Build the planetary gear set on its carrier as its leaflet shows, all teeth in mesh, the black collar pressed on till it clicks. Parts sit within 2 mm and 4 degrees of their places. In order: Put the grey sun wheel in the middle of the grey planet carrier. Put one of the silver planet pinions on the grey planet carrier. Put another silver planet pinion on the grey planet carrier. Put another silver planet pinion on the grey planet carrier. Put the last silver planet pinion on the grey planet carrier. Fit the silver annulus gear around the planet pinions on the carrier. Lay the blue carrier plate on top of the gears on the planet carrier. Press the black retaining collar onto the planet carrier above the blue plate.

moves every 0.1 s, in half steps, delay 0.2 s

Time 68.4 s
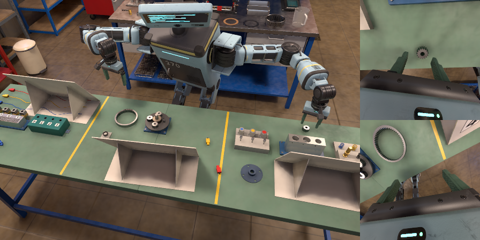C547 R404724538500600500412500547110e361684600 L657755477500600500410500544060e638694551

L496534499
L500524500
L500512500
L500504500
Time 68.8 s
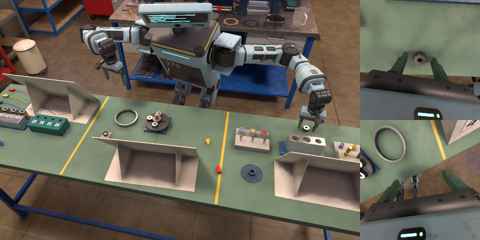C547 R404724538500600500412500547110e361684600 L656763476500600500408500539060e638696550

hold
hold
hold
L500500502500500500460
L500500502500500500460
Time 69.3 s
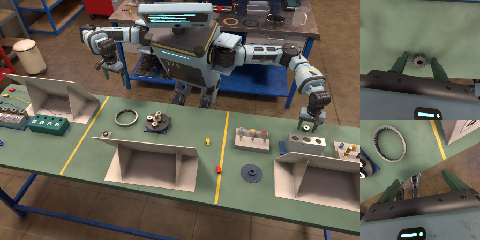C547 R404724538500600500412500547110e361684600 L656763476500600500408500539060e638696550

L500500500500500500460
L500500500500500500463
hold
hold
